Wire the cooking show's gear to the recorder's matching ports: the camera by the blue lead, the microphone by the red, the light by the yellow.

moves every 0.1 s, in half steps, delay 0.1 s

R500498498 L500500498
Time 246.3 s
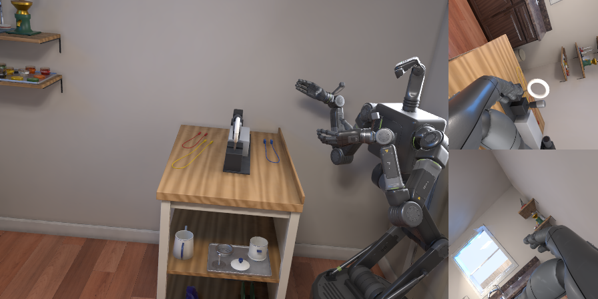C521 R621615806438486423432461562096t515488623i521606624m504606625r487607622l472604602e681703796 L624626673452489587581457540096t515512623i521394624m504394625r487393622l472396602e692688608

Lm500502500
Li498500500m500519499r500511501l500502501
Li496500500m500544485r500542494l502524507
Li495500500m502555462r502564467l506554496
Lm502541456r503551448l507561468
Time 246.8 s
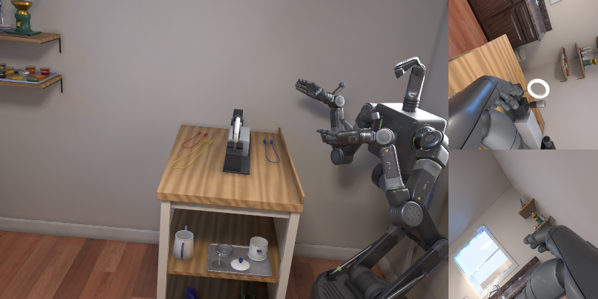C521 R621615807438486423432461562096t515488623i521606624m504606625r487607622l472604602e681703796 L624626673452489587581457540081t515512623i517394624m504438610r488437614l474423609e692688608

Li498500500l505539455
Lr501504479l501511465
Lm500501493l500499483
Lr500500495
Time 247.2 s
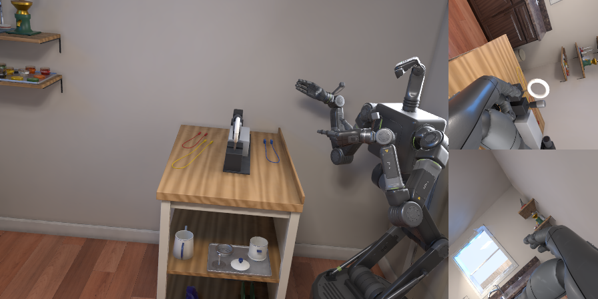C521 R621615807438486423432461562096t515488623i521606624m504606625r487607622l472604602e681703796 L624626673452489587581457540072t515512623i516395624m506457578r490461571l478461563e692688608

Rm500498500 Ll501500497
Ri498500500m500481499r500489501l500498501
Ri496500500m500456485r500458494l502476507
Ri495500500m502445462r502437467l506446496
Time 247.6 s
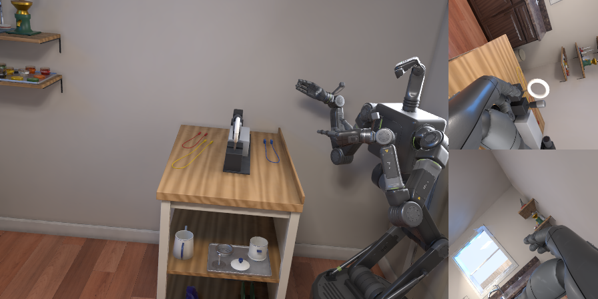C521 R621615807438486423432461562092t515488623i519606624m504584623r487591622l472598605e681703796 L624626673452489587581457540072t515512623i516395624m506457575r490460567l479461560e692688608

Rm502458456r503449447l507439468
Ri498500500m502482469r502476456l505461455
Rr501496479l501489465
Rm500499494l500501483
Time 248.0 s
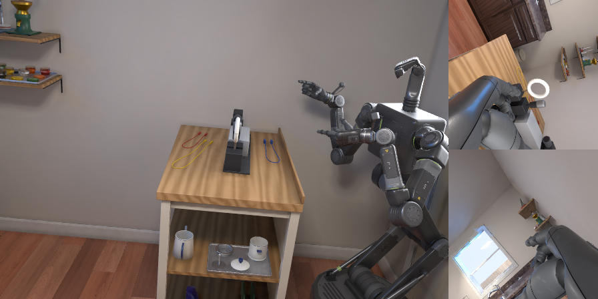C521 R621615807438486423432461562071t515488623i516605624m506544579r490539571l479538566e681703796 L624626673452489587581457540072t515512623i516395624m506457575r490460567l479461560e692688608

Ri500499500m500500495r500501495
R499500496504500497500t500506501i500494501l501500497 L492500487496496501500t500494501i500505501
R497502494507502495500t500511501i500489501 L482502474492490499500t500489501i500511501
R495506495513502490500t500512501i499485498 L469506456486484500500t500489501i500511501
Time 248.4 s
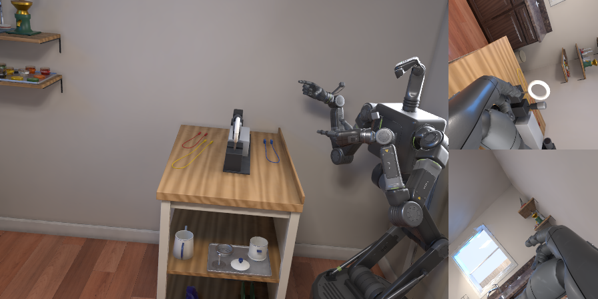C521 R621616806437489423432461562063t515494624i516599625m506544574r490540566l479539560e682703797 L622626671449491586580459543063t515506624i516401625m506457575r490460567l479461560e692687607

R493510491518502485500t500511499i499486492 L457512442480480499500t500490500i499512496
R490514489522502483500t500511494i500487485 L446514423471474496500t500489494i499513487
R490516489525502480500t500513485i501489485 L442518409467470495500t500488486i501514483
R488520490529502478500t501511484i502490491 L445522399466468491500t500488483i501511487
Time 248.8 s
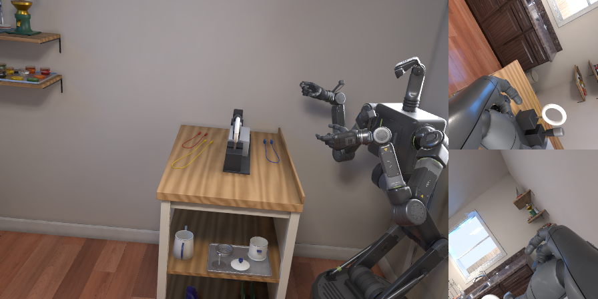C521 R619620805436508424428461557037t516510618i515579611m506544574r490540566l479539560e685699805 L612630656435508576570467564038t515491619i515419613m506457575r490460567l479461560e692682601

R488522488529502478500t501508488i502490497 L450524394468468488500t501491487i502510494
R488522488529502478500t501510495i501490500 L458524391467470485500t501489494i501510499e508458460
R488522490529502478500t501510498i501495500 L464526390467470483500t501490498i501510500e511456462
R490524489531502475500i500499500 L472524387469470478500t501489500i500505500
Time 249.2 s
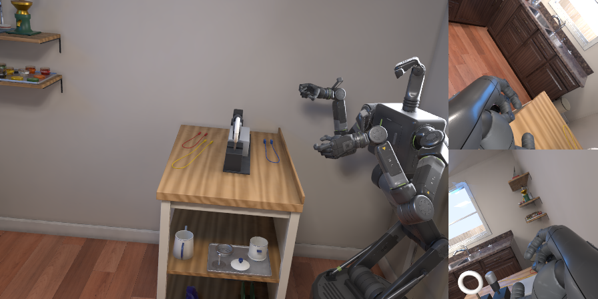C521 R617626803438534429422462550019t517522607i517568608m506544574r490540566l479539560e689694814 L602636633423531555551479583019t517478607i517432608m506457575r490460567l479461560e694674593

R490526489531500475500t500505498i501493497m500500499r500500499l500500498 L479526384470470476500t500497500i500501499
R490526489531500477500t499496500i500497500m501500500r500499500l500500499 L489530384472472472500t500497498i501507497m500500498r500499498l500500498
R490528489531500477500t500501500m501500500r500500501 L498532385473474469500t500503500i500502500m500500499r500499500l500500499
R492530487531498475500t501502501m500500501r500500501l500500501 L506532388477474467500t501498500
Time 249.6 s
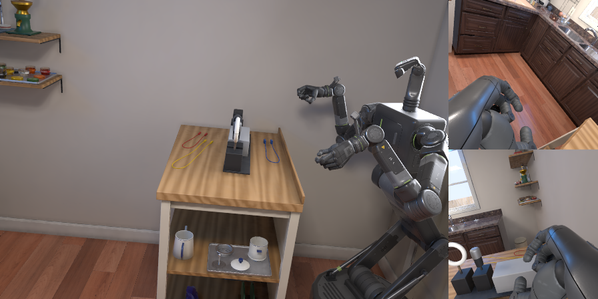C521 R615633802446558440416465542015t517524606i518565608m507544574r490540566l479539559e692686822 L599643608423555531531490595011t517473606i518437606m506457573r490460565l479461559e696666588

R492530489533496475500t501504500i500501500 L514534387478474463500t501496499i501503499r499500500e510460474
R492530489533496475500t500504499i501495498m499500499r500500499l501500500 L525534391480476458500t501487495i502512494m500500498r500500497l500500498
R492532489535496475500t500501500i500501500m499500500 L533534396484478456500t500499500i500501500m500500501r500501500l500500501
R495530491531496477500i500501500m500499500 L535532410490482459500i499495503r500500501
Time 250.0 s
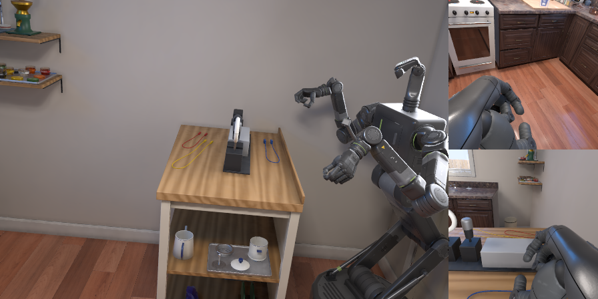C521 R614640800460579455409472532009t517529606i518563607m506544574r490540566l479539559e692677829 L605651585438578510512498599000t518465603i519443604m506457572r490460564l479461558e698659583

R497528492527496480500m500500501 L536530424493484463500
R499522492520498485500 L530524445496488470500i499496501
R499516494516498488500 L525516462497492478500
R498508498509498493500 L515508480500494486500
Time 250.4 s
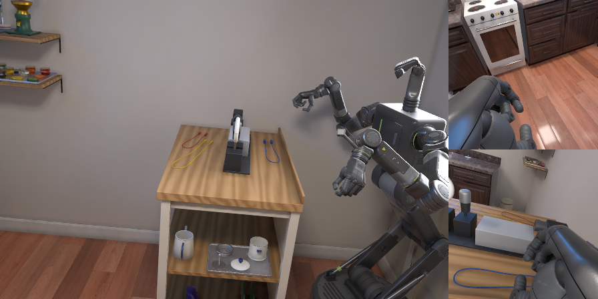C521 R614646799471590468406479526011t518528606i518566608m506543575r490540566l479539559e692671833 L612657572457590502503499600010t518471606i517435608m506457574r490460566l479461560e699655582

L507502491
hold
R500498498 L500500500
hold
B501501499
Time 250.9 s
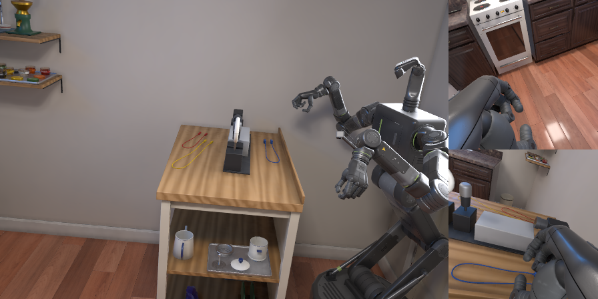C521 R614646800472591469405480525011t518528606i518566608m506543575r490540566l479539559e691670833 L613658571459591502501499600010t518471606i517435608m506457574r490460566l479461560e699655582

B505505496
B512513491
R497498494 B520522485
B527531479
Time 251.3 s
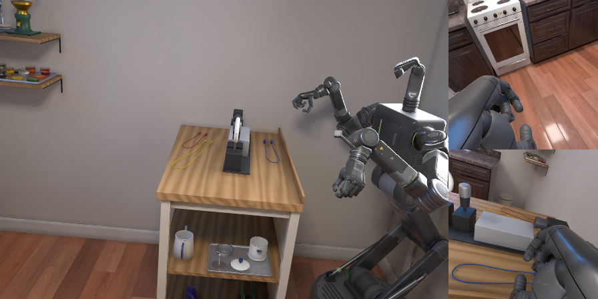C521 R614646797471591469406480528011t518528606i518566608m506543575r490540566l479539559e691670828 L607657569459591502504500600010t518471606i517435608m506457574r490460566l479461560e692655576

B534538474
B539543471
B542545468
B544546467
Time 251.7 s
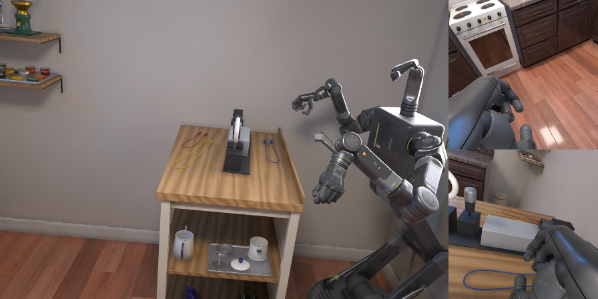C521 R610646782469591472409479536011t518528606i518566608m506543575r490540566l479539559e690670808 L583658556460591506513499599010t518471606i517435608m506457574r490460566l479461560e670655557

B544546467
B541545469
B537541471
B533536475
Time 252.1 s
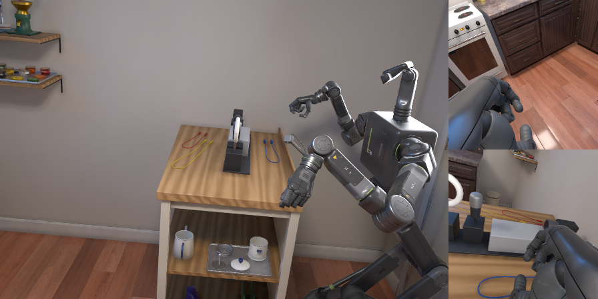C521 R604646769466591475413480544011t518528606i518566608m506543575r490540566l479539559e688670786 L556658546461591510522499598010t518471606i517435608m506457574r490460566l479461560e643655539

B528530479
B520522484
B512514490
R505500505500500500500 B504505496
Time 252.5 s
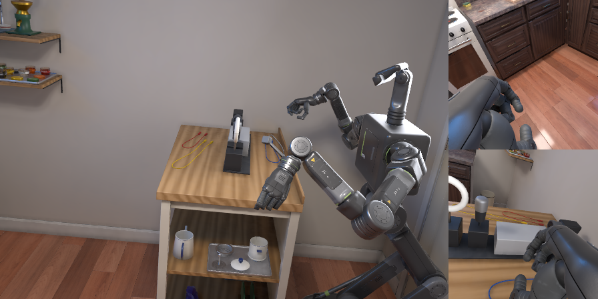C521 R601646762465591477415480549011t518528606i518566608m506543575r490540566l479539559e685670775 L541658542461591512527499596010t518471606i517435608m506457574r490460566l479461560e627655530

B500502496
B499504490
B500509483
L495504493500500500500 B501513476
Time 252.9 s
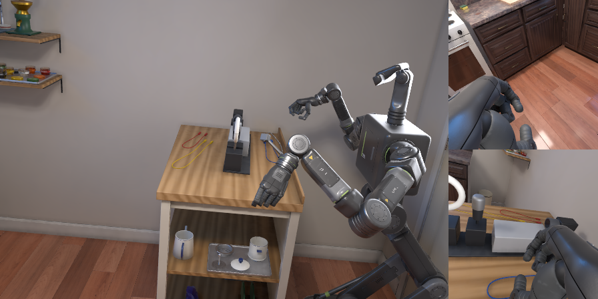C521 R605647764464591478417480551011t518528606i518566608m506543575r490540566l479539559e689670773 L539657545461591513530499595010t518471606i517435608m506457574r490460566l479461560e624655530

R497496490 B501517470
B501520463
B501523457
B501525452
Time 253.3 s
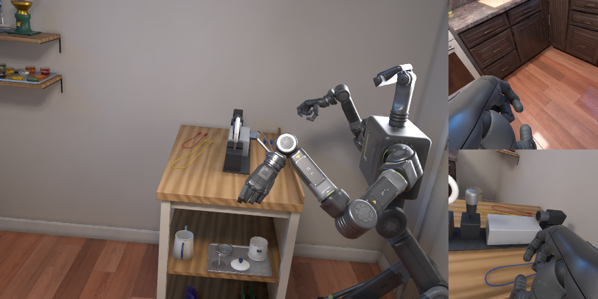C521 R617646762462591482423480560011t518528606i518566608m506543575r490540566l479539559e702670763 L528658552463591517540499592010t518471606i517435608m506457574r490460566l479461560e611655528

B501528446
B502530441
B502534435
B502536432
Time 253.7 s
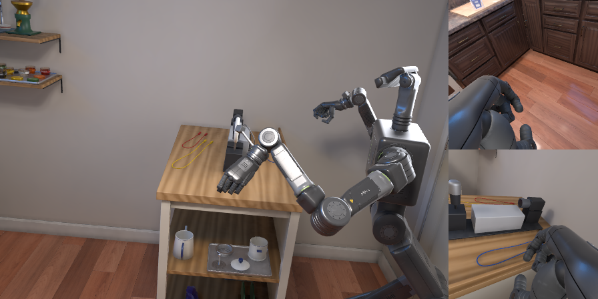C521 R638646758460591489435480573011t518528606i518566608m506543575r490540566l479539559e721670743 L512657567466591523556499583010t518471606i517435608m506457574r490460566l479461560e590655529

B502537429
B503539426
B503541422
B503541420
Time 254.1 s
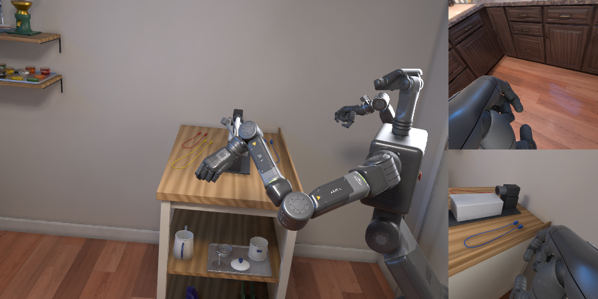C521 R662646747458591499453480586011t518528606i518566608m506543575r490540566l479539559e739670715 L496657589472591530573499568010t518471606i517435608m506457574r490460566l479461560e563655535

B503543417
B504543417
B504544416
B503543417
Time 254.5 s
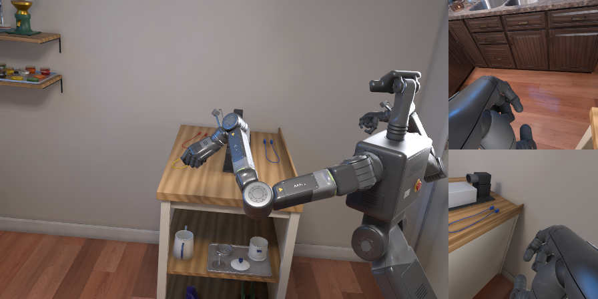C521 R685646729459591509476479595011t518528606i518566608m506543575r490540566l479539559e752670678 L485657619481591536588499547010t518471606i517435608m506457574r490460566l479461560e536655549

B503543418
B503543418
B503542420
B503540422
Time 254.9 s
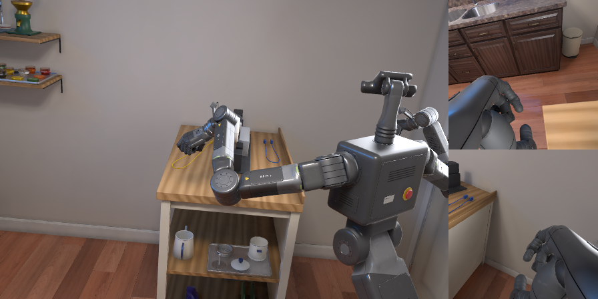C521 R703646706463591519500479598011t518528606i518566608m506543575r490540566l479539559e755670640 L482658649491591540597499524010t518471606i517435608m506457574r490460566l479461560e514655569

B503539425
B503538428
B503536431
B502534435
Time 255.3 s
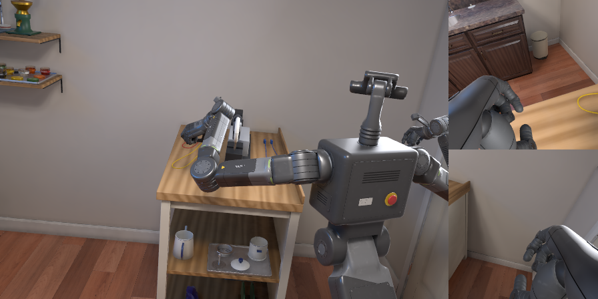C521 R713646682468591527522479595011t518528606i518566608m506543575r490540566l479539559e749670607 L485658676500591541600499502010t518471606i517435608m506457574r490460566l479461560e498655591

B501531441
B501528445
B502526450
B501523456
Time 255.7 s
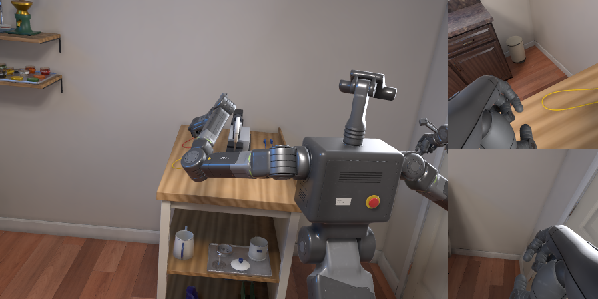C521 R717646663473591532538479590011t518528606i518566608m506543575r490540566l479539559e740670582 L491658696507591540599499485010t518471606i517435608m506457574r490460566l479461560e490655609

L500500502 B501520462
B500516469
B500513476
B500509482
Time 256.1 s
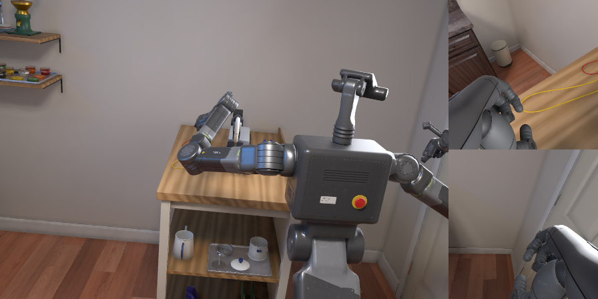C521 R718646652477591534547479586011t518528606i518566608m506543575r490540566l479539559e733670569 L496658707511591539597499475010t518471606i517435608m506457574r490460566l479461560e487655621

B500506488
hold
B500503499
B500507500
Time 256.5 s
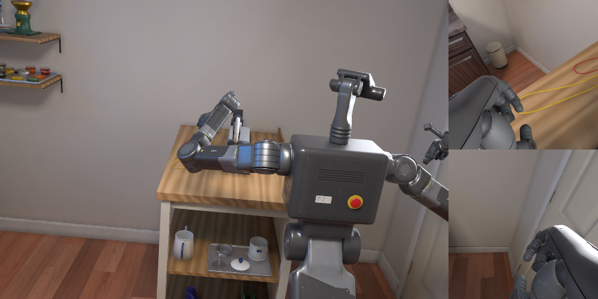C521 R718646650477591535549480585011t518528606i518566608m506543575r490540566l479539559e731670566 L498658709512591539596499473010t518471606i517435608m506457574r490460566l479461560e486655623

B500512500
B500518500
B500523500
B500528500
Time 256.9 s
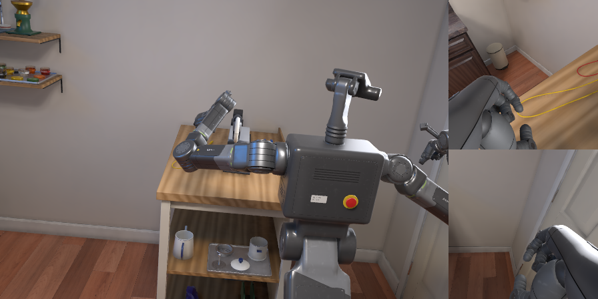C521 R711646649477591535549480585011t518528606i518566608m506543575r490540566l479539559e724670566 L491658709512591539596499473010t518471606i517435608m506457574r490460566l479461560e479655623

B500533500
B500538500
B500542500
B500546501
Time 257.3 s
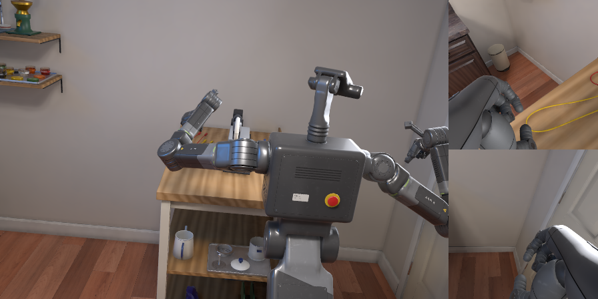C521 R695646649477591535549480585011t518528606i518566608m506543575r490540566l479539559e708670566 L475658709512591539596499473010t518471606i517435608m506457574r490460566l479461560e462655623

B500550501
B500554500
B500558500
B500560500
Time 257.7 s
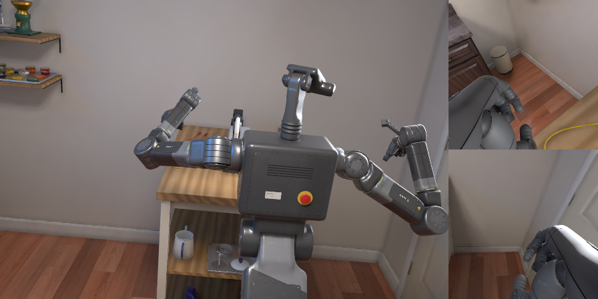C521 R672646649477591535549480585011t518528606i518566608m506543575r490540566l479539559e684670565 L451658708511591539596499473010t518471606i517435608m506457574r490460566l479461560e439655622

B500563500
B500566500
B500567500
B500568501
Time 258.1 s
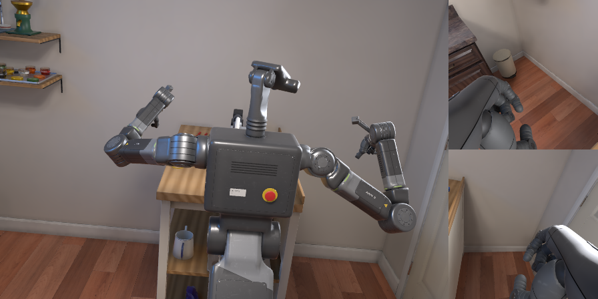C521 R643646648477591535548480585011t518528606i518566608m506543575r490540566l479539559e656670565 L422658708512591539596499473010t518471606i517435608m506457574r490460566l479461560e410655622

B500569501
B500571500
B500570500
B500570500
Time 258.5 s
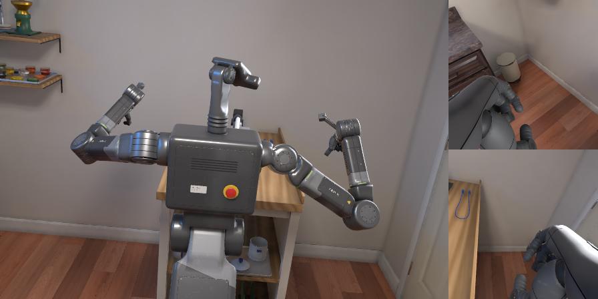C521 R612646648477591535548480585011t518528606i518566608m506543575r490540566l479539559e625670564 L391658707512591539596499473010t518471606i517435608m506457574r490460566l479461560e380655621

B500570500
B500569500
B500566501
B500565501
